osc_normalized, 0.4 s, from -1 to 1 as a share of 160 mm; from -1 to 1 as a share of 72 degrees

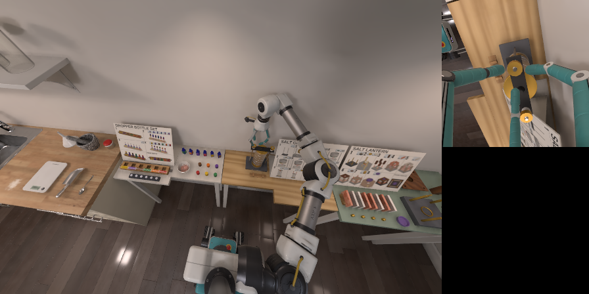R 647 -120 1137, 0 0 -100, 74 -67 1, 37, tips 0 -25 199, 21 12 199, -22 12 199. Base. Camera 77 5 1875, 56 9 -82, 16 -99 0

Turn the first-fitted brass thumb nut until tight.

[0.004, 0.012, -0.074, 0.000, 0.001, 0.037, 0.57, 0.000, 0.000, 0.000, 0.000, 0.000, 0.000, 0.000, 0.000, 0.000, 0.000, 0.000, 0.000]
